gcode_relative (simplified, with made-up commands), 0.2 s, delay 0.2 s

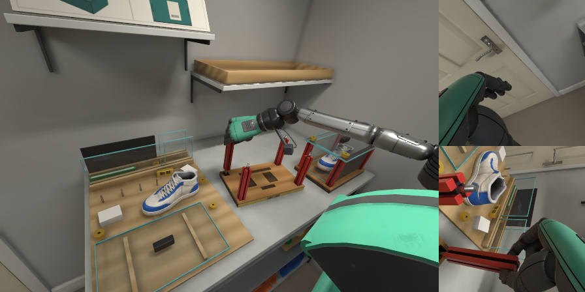R 498 -479 170, 63 -21 -75, 33 94 1, 7, tips 15 31 124, 16 60 125, 6 45 63, -10 43 56, -22 41 51. L 445 285 371, 0 1 -100, -100 0 0, 96, tips 15 12 123, 21 -106 124, 4 -106 125, -13 -107 122, -28 -104 102. Base. Head -42 26. Camera 128 -62 491, 61 -60 -52, -66 -75 9

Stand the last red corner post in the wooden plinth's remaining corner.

T1 G91 G1 X0.0 Y0.0 Z-7.6 A0.0 B0.0 C0.0 S0.0
